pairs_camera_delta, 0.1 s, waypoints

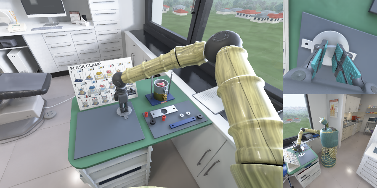R -117 97 853, 0 76 65, 31 61 -73, 23. Base. Head -5 40. Camera 656, 0 -76 -64

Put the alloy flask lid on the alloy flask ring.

position x=+7 y=-49 z=-36 rotation rx=+0.1 ry=+0.3 rz=+0.1 grip=-22 | base forward=+0 left=+0 turn_left=+0.0 | head pan=-1.0 tilt=-0.1
